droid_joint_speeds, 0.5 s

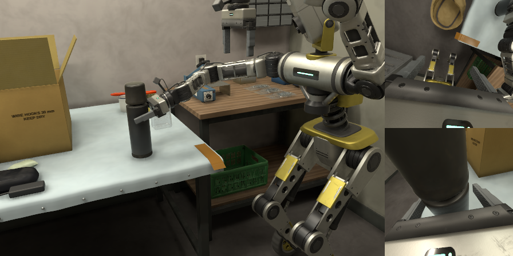R joints 77 51 -84 93 12 -48 79, 674 -281 161, 95 -9 -30, -9 -100 0, 110. L joints 143 2 -111 61 144 -103 55, 404 -6 394, 0 0 -100, 0 -100 0, 110. Torso joints 285. Camera 974 788 500, -42 -84 -34, -88 46 -5

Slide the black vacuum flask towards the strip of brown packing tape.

[0.00, 0.01, 0.00, 0.00, 0.00, 0.01, 0.00, 0.39, 0.00, 0.00, 0.00, 0.00, 0.00, 0.00, 0.00, 0.00, 0.000]
